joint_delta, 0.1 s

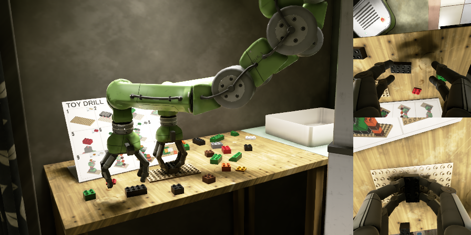R joints -34 8 38 37 149 100 -53, 470 65 32, 0 0 -100, -56 -83 0, 25, tips 18 -21 146, 18 21 146, -18 21 146, -18 -20 146. L joints 19 -25 59 58 152 106 6, 450 300 68, 11 -7 -99, 52 85 0, 80, tips 18 48 147, 18 -47 146, -18 -47 146, -18 48 146. Torso joints 829. Base. Camera -233 901 427, 61 -77 -20, -79 -62 -4

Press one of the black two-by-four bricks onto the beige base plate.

R500501501500499502499485t500523490i500467484m500468484r500533483 L500500500500500500500501t500500500i500500500m500500500r500500500 B500500500
